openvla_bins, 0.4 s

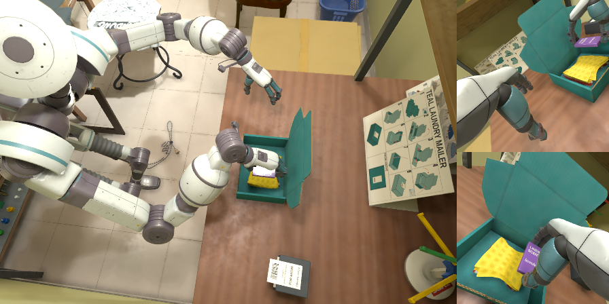R 137 67 1044, 6 42 90, 99 10 -11, 84, tips 21 7 153, 30 112 155, 6 112 155. L 138 -242 1164, 15 48 87, -86 -37 35, 106, tips 22 5 153, 30 -122 155, 5 -121 154. Base. Camera 1881, -3 -42 -91

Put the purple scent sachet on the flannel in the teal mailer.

138 104 139 128 128 128 149 128 128 128 128 128 128 128 128 128 128 128 128 128 128 128 228 128 128 128 128 128 128 128 128 128 128 128 128
